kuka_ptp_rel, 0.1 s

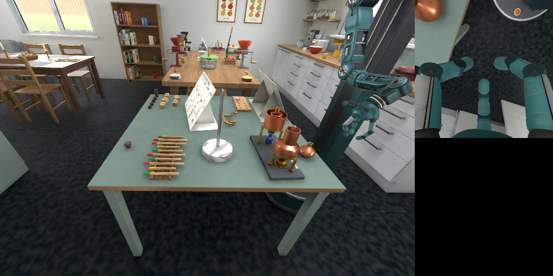R joints -99 16 82 -40 -99 -91, 81 393 162, 1 0 -100, -100 -8 -1, 37, tips 0 -27 152, 23 13 152, -23 13 152. Torso joints 836. Base. Camera 723 1157 594, 6 -82 -57, -99 -10 4

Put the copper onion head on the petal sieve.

PTP_REL {A1 -0.47, A2 0.13, A3 -0.14, A4 -0.19, A5 -0.29, A6 0.33}
GRIP(37.6)
SET_base({forward 21.7, left 0.0, turn_left -0.26})
